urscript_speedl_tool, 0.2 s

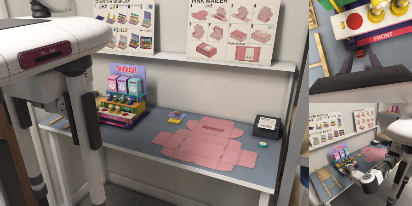R -364 696 1328, 22 91 36, 86 -1 -50, 45. Base. Camera 737, -2 41 91, 100 4 0

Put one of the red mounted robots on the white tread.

speedl(in_tool([-0.003, -0.001, 0.032, 0.00, 0.00, 0.00]), a=5)
rq_move(150)
set_base([0.000, 0.000, 0.00])
